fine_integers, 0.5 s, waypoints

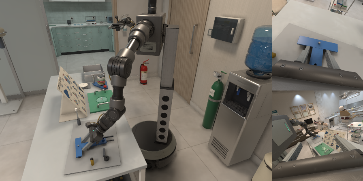R 433 -243 514, -2 100 -7, 100 2 -2, 110. L 303 761 30, 62 38 -68, 53 -85 0, 53. Base. Camera -125 1345 749, 19 -85 -48, -98 -22 0
43311,-24313,51401,-12616,-12557,-11459,11000,30344,76127,2970,-25949,-7418,-11283,5314,0,0,0

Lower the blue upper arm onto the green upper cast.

43344,-24332,51456,-12541,-12598,-11381,11000,30344,76141,2969,-25869,-7497,-11227,48,5,4,-3
